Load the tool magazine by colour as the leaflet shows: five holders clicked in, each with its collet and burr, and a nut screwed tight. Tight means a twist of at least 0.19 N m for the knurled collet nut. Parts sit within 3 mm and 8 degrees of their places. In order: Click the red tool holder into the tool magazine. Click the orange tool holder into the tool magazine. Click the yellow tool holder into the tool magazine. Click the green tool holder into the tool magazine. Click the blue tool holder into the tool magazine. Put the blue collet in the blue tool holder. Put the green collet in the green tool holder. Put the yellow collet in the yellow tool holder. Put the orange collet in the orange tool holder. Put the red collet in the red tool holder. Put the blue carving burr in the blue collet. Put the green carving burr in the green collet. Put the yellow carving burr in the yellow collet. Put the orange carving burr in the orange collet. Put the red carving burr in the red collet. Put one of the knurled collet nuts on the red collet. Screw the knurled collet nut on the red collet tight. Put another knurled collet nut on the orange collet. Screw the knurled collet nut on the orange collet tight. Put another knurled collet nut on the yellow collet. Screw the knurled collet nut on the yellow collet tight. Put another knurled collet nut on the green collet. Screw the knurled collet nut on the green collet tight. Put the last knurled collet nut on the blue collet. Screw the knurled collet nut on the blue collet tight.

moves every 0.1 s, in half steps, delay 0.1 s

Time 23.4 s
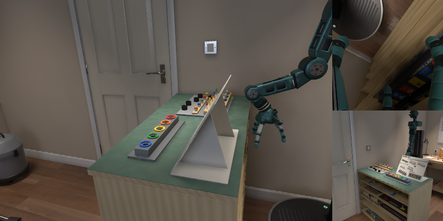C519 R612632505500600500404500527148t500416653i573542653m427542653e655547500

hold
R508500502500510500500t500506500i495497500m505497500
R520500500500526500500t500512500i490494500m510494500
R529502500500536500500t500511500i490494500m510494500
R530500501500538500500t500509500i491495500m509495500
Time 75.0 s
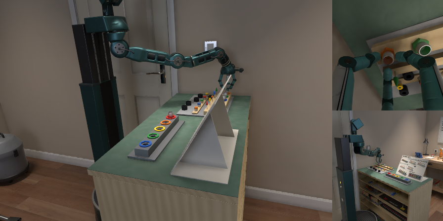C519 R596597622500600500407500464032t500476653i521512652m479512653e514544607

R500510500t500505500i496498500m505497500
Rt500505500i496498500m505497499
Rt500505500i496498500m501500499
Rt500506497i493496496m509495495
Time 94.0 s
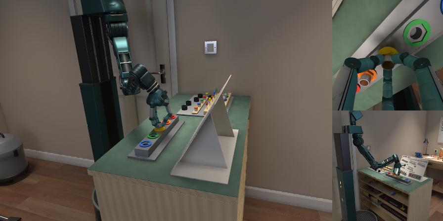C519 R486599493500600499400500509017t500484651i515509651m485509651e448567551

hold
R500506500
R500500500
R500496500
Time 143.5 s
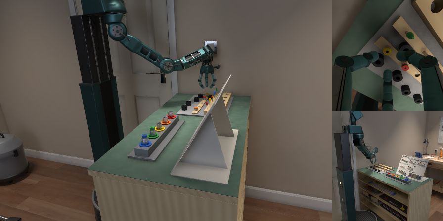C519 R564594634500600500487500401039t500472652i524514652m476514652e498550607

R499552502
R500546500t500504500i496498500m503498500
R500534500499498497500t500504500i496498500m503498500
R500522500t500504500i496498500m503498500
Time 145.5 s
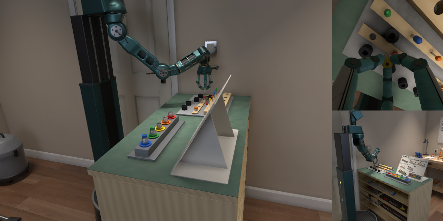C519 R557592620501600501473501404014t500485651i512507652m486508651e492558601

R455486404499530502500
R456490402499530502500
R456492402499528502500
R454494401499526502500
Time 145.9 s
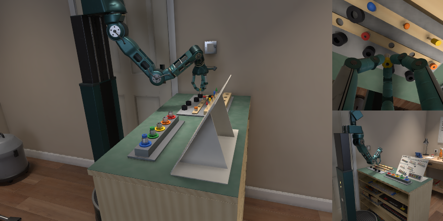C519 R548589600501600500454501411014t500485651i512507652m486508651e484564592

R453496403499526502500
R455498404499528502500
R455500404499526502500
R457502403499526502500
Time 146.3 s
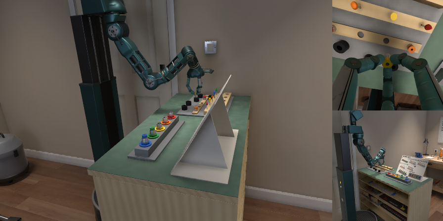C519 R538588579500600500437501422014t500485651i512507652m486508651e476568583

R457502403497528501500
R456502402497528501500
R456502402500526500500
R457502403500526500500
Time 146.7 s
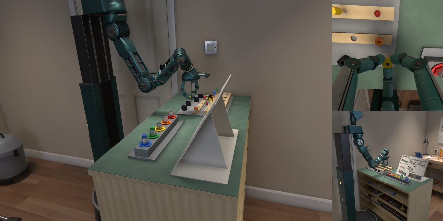C519 R528589558500600500423500436014t500485651i512507652m486508651e470570576

R457500403499528502500
R455498404497528501500
R452496405498526499500
R451494406498526499500
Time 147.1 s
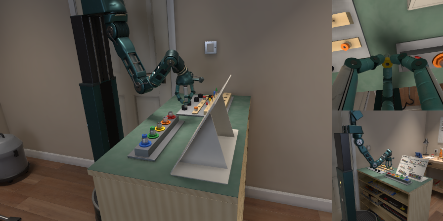C519 R519589538500600500412500453014t500485651i512507652m486508651e465570567

R449490407499526502500
R446486408499524502500
R442486411500524500500
R439488414498522499500
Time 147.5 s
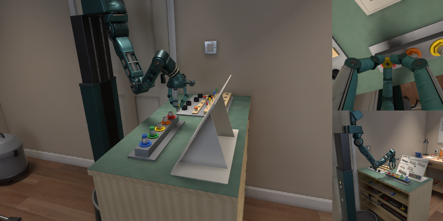C519 R507587518500600500405500470014t500485651i512507652m486508651e460567558

R435490417497522501500
R434494420499520502500
R436500425500518500500
R444506440500514500500
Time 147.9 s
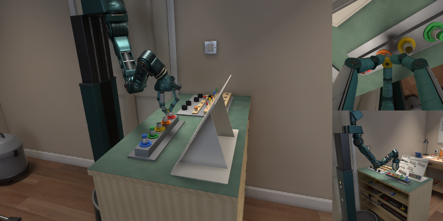C519 R494585501500600500401500485014t500485651i512507652m486508651e454564549

R456508457499510502500
R477504478497506501500
R494500493
hold
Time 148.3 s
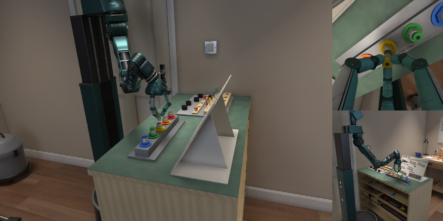C519 R486586493500600500400500492014t500485651i512507652m486508651e450562545

hold
hold
R498510499502500501500
R498520499
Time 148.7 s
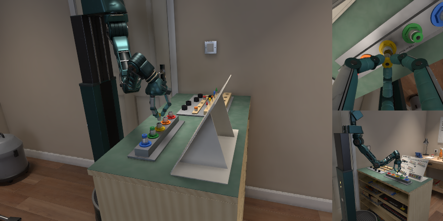C519 R486587493500600499400500492014t500485651i512507652m486508651e450562545

R500524500
R500522500499500502500
R500522500
R500520500
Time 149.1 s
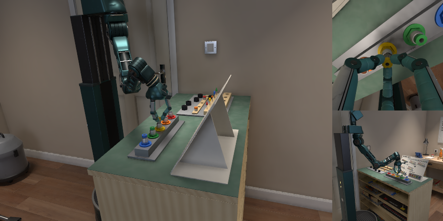C519 R486592492499600500400499492014t500485651i512507652m486508651e450563546

R500516500
R500512500
hold
R500502500
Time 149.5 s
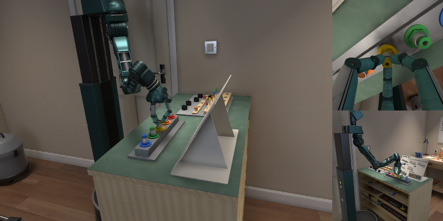C519 R486595492499600500400499492014t500485651i512507652m486508651e449564548

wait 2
R500500500t500511494i485491491m515490491
R500498500t500504498i495497497m505497497
R500496500t500499500i501500500m499500500
R502490501t500499500
R501476503t500498500i501501500m499501500
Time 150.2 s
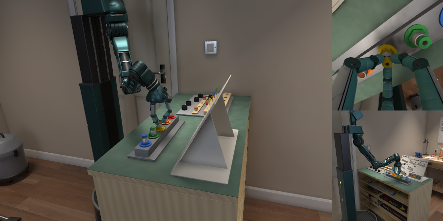C519 R486594492499600500400499492017t500483652i514508652m485509652e449564548

R504462506t500498500i501501500m498501500
R516460523t500495500i506504500m495503500
R531470543t500491500i510506500m492504500
R544484565
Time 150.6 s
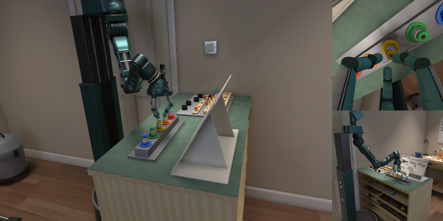C519 R488587496499600500400499492025t500479652i517510652m481511652e451563547

R554492578
R557500585501498498500
R557506585t500499501
R557510585
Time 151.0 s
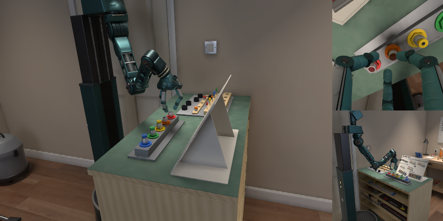C519 R500586512500600500400500491039t500473652i524514652m476514652e455567555

R558512583
R558514583
R559512585
R559512585
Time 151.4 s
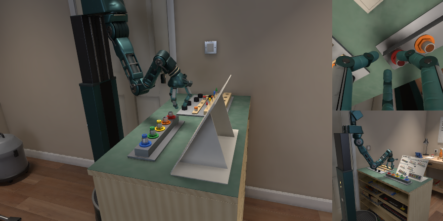C519 R512589530499600500400499491039t500472653i524514652m476514652e459571565

R557510585
R557512585
R558512583
R557512582
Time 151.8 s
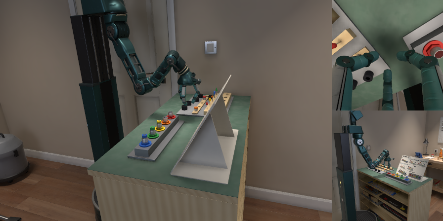C519 R525591548499600500400499491039t500472653i524514652m476514652e463573575

R552510577
R544508565
R535506547
R519502526
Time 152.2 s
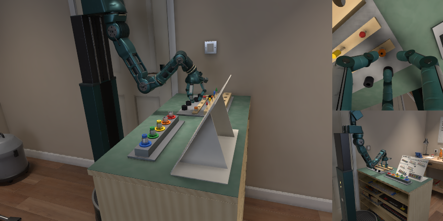C519 R535593563499600500400499491039t500472653i524514652m476514652e467573581

hold
hold
hold
hold
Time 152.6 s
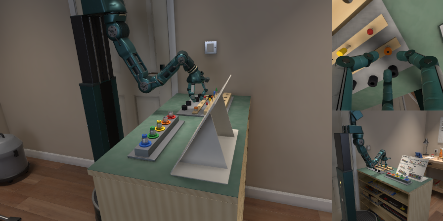C519 R537593565500600500400500491039t500472653i524514652m476514652e468573583

R500502500
Re495494502
Re490486502
Re488480503
Re487480505
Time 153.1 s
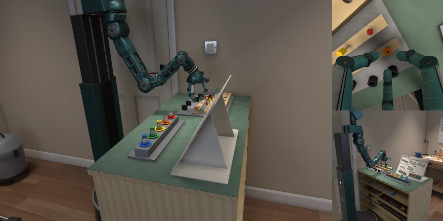C519 R537593565500600500400500491039t500472653i524514652m476514652e467571583

R500500500
Re495492502
hold
hold
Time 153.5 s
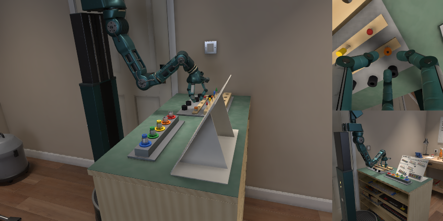C519 R536593565500600500400500491039t500472653i524514652m476514652e466568584

hold
hold
R500520500t500504500i497498501m502499501
R498542499t500506500i496498501m503498501
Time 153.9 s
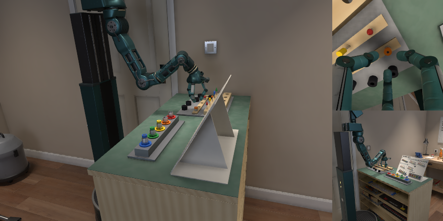C519 R537594565500600500400500491039t500472653i524514652m476514652e465568584

R497552501i496497500m504498500
R498546499t500506500i494497500m505497500
R500534500t500506500i494497500m505497500
R500522500t500506500i495497500m505497500
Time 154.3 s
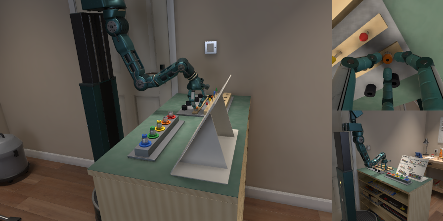C519 R536604565500600500400500491026t500480653i519511653m481511653e462570585

R500510500t500506500i494497500m505497500
Rt500506500i494497500m505497500
Rt500502499i497499499m502499499
Rt500507496i490494494m510494495
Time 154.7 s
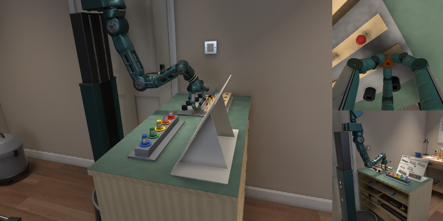C519 R536605565500600500400500491017t500485654i515508654m484509654e461570586

Rt500514492i482490488m518490489
Rt500517490i478487485m522487485
hold
hold
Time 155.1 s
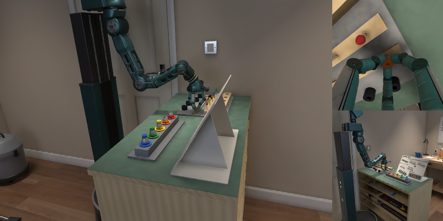C519 R536606565500600500400500491014t500487652i513508652m485508652e461570586

Rt500515492m521488486
Ri479488486
hold
R499498502
hold
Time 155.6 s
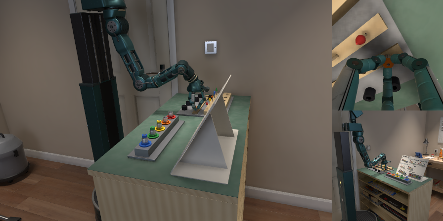C519 R536606565500600500400500491014t500487651i513508652m485509652e461570586

hold
hold
R497476496
R492452489
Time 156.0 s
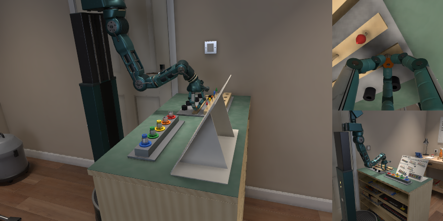C519 R536605565500600500400500491014t500487651i513508652m485509652e461570586

R475438468
R456440448
R444452432
R439464423
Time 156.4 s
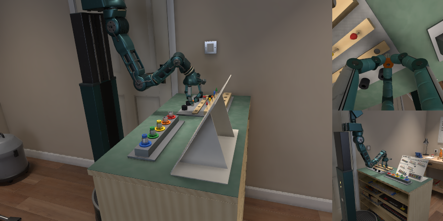C519 R530593557500600500400500491014t500487651i513508652m485509652e462569582

R436474419
R436480419i479489486m522488486
R436482419i479489486
R436482419i479489486
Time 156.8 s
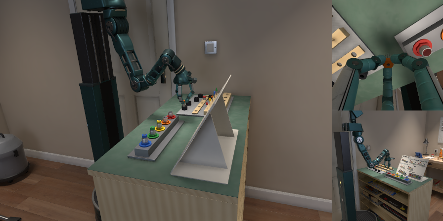C519 R516588540500600500400500491014t500487651i513508652m485509652e458569575

R435484417i479489486
R435486417i478489486
R438494420i478490486
R440500425t500514493i478490487
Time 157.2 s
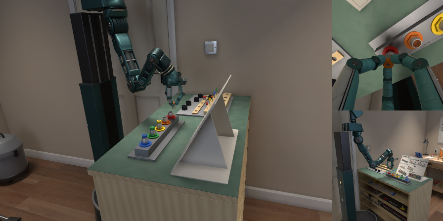C519 R502585523500600500400500491014t500487651i513508652m485509652e455567566

R449506439i478490487
R464510454i478490487
R481508475i478490487m522488486
Ri478490486
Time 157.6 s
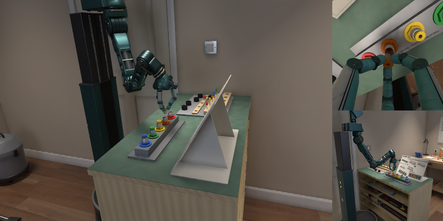C519 R493586511500600500400500491014t500487652i513508652m485509652e451565559

Ri478490486
Ri478490486
R500502500i478490486
R503510499501500503500i478490486
